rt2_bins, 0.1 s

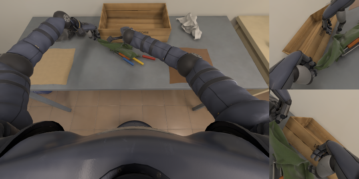R 713 69 74, 30 6 -95, 93 19 31, 19, tips 15 30 125, 21 64 125, 4 63 125, -12 64 121, -28 65 110. L 711 261 83, 7 -6 -100, -77 63 -9, 0, tips 16 -49 120, 21 -58 126, 4 -50 123, -12 -52 122, -28 -53 110. Base. Head 0 66. Camera 110 0 596, 41 0 -91, 0 -100 0

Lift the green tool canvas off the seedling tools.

0 125 125 135 128 131 121 179 128 127 128 128 129 128 128 129 128 128 129 128 128 129 128 127 128 127 126 125 120 255 128 128 128 128 128 128 128 128 128 128 128 128 128 128 128 128 128 128 128 128
